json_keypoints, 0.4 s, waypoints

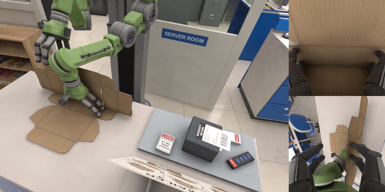R 537 -33 210, 58 0 -81, -81 1 -58, 70, tips 18 -43 147, 18 43 147, -18 43 146, -18 -43 147. L 546 61 1, -9 1 -100, 0 -100 -1, 126, tips 18 97 130, 18 -97 132, -18 -93 134, -18 95 133. Base. Camera 954 467 573, -70 -21 -68, -33 94 6
{"right": {"points": [467.2, -32.9, 307.3, 573.7, -33.7, 236.1, 500.7, -33.1, 183.7], "thumb": [18.4, -42.8, 146.6], "index": [18.4, 43.0, 146.6], "middle": [-18.4, 42.9, 146.4], "ring": [-18.4, -42.6, 146.7]}, "left": {"points": [557.0, 60.3, 120.1, 545.9, -11.8, 0.0, 546.1, 134.3, 1.1], "thumb": [18.0, 96.6, 130.2], "index": [18.4, -96.7, 132.1], "middle": [-18.4, -93.3, 134.3], "ring": [-18.4, 94.9, 133.4]}, "base": [0.0, 0.0, 0.000]}

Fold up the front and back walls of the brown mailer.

{"right": {"points": [472.1, -32.9, 307.3, 578.5, -33.5, 236.3, 506.8, -32.9, 184.2], "thumb": [18.4, -43.7, 146.7], "index": [18.4, 41.3, 146.6], "middle": [-18.4, 41.3, 146.3], "ring": [-18.4, -43.2, 146.6]}, "left": {"points": [556.5, 61.3, 111.3, 543.9, -10.2, -8.9, 544.5, 135.9, -7.1], "thumb": [18.8, 91.5, 133.4], "index": [18.4, -90.2, 136.4], "middle": [-18.4, -89.8, 135.9], "ring": [-18.4, 89.0, 137.3]}}
